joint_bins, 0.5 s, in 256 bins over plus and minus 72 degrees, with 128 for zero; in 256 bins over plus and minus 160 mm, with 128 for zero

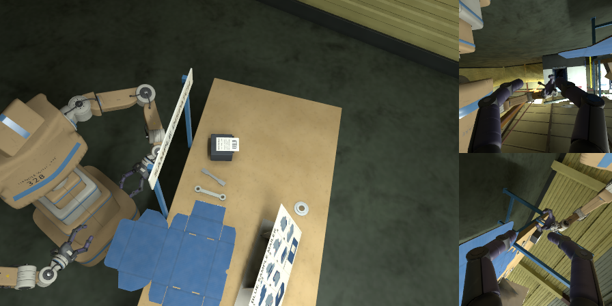R joints 97 43 -107 91 -18 51 39, 411 -79 917, -21 90 -37, -49 23 84, 50, tips 0 -40 146, 0 27 147. L joints 82 65 -100 104 -19 44 -39, 375 172 865, -1 -94 -33, 100 -4 6, 51, tips 0 40 146, 0 -28 147. Torso joints 380. Base. Camera 1076 -66 2525, -24 38 -89, 78 63 6

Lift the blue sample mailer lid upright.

67 137 152 133 179 106 131 32 128 143 126 128 114 123 87 124 139 126 179 113 189 33 128 113 126 128 141 123 128 128 128 128
